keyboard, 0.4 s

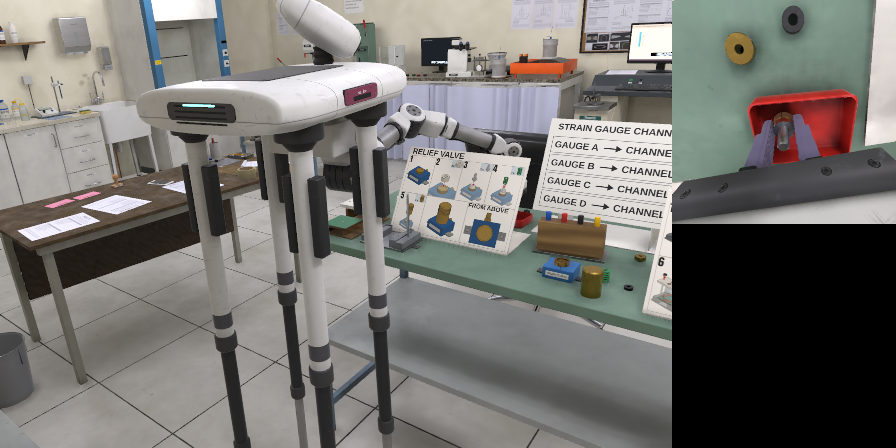R 550 667 1781, -1 100 1, 79 1 -61, 25. Base. Camera 696, -2 35 94, 100 7 0

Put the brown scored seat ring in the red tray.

> f8 z13
